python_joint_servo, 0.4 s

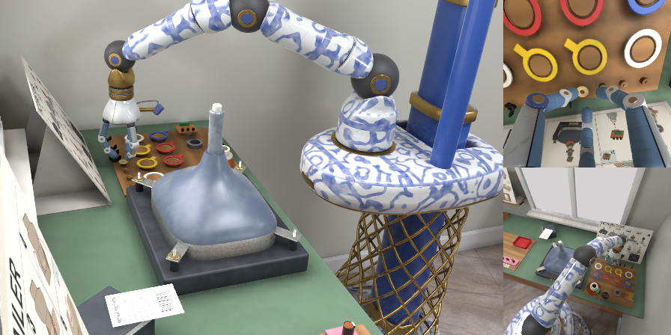R joints 19 60 -12 62 13 59 -82, 607 -252 44, 0 1 -100, 64 77 0, 32, tips 0 -24 146, 21 12 147, -21 12 147. Torso joints 495. Base. Camera 868 1086 711, -38 -81 -46, -92 39 8
arm.servo_j([0.328, 1.053, -0.213, 1.083, 0.222, 1.033, -1.430])
arm.gripper.move(0.032)
arm.move_thumb(0.000, -0.024, 0.146)
arm.move_index(0.021, 0.012, 0.147)
arm.move_middle(-0.021, 0.012, 0.147)
torso.move(0.495)
base.move(0.000, 0.000, 0.000)

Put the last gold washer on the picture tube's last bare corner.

arm.servo_j([0.343, 1.075, -0.210, 1.073, 0.222, 1.015, -1.441])
